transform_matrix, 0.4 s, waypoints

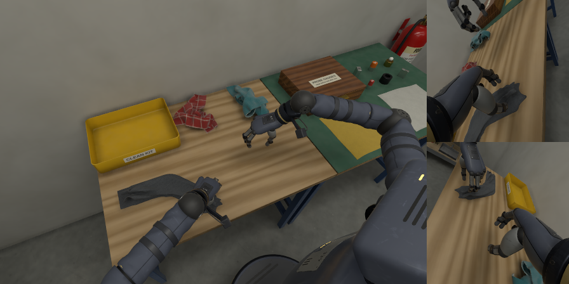R 501 -156 153, 2 2 -100, 55 83 3, 51, tips 15 14 125, 23 79 126, 6 80 125, -10 40 66, -21 39 60. L 459 91 67, 15 2 -99, -45 89 -5, 52, tips 15 -13 125, 24 -81 125, 7 -80 125, -10 -40 66, -21 -39 59. Base. Camera 159 264 875, 49 -32 -81, -56 -83 -1
right matrix: -0.834 0.551 0.020 0.501 0.552 0.834 0.025 -0.156 -0.003 0.031 -1.000 0.153; gripper: 0.051; thumb: 0.015 0.014 0.125; index: 0.023 0.079 0.126; middle: 0.006 0.080 0.125; ring: -0.010 0.040 0.066; little: -0.021 0.039 0.060
left matrix: -0.880 -0.450 0.152 0.459 -0.453 0.891 0.016 0.091 -0.143 -0.055 -0.988 0.067; gripper: 0.052; thumb: 0.015 -0.013 0.125; index: 0.024 -0.081 0.125; middle: 0.007 -0.080 0.125; ring: -0.010 -0.040 0.066; little: -0.021 -0.039 0.059
base: 0.000 0.000 0.000

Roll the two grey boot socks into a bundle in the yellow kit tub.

right matrix: -0.834 0.551 0.019 0.501 0.552 0.834 0.025 -0.156 -0.003 0.031 -1.000 0.153
left matrix: -0.880 -0.450 0.152 0.459 -0.453 0.891 0.016 0.091 -0.143 -0.055 -0.988 0.021; gripper: 0.053; index: 0.024 -0.080 0.125; ring: -0.010 -0.040 0.065
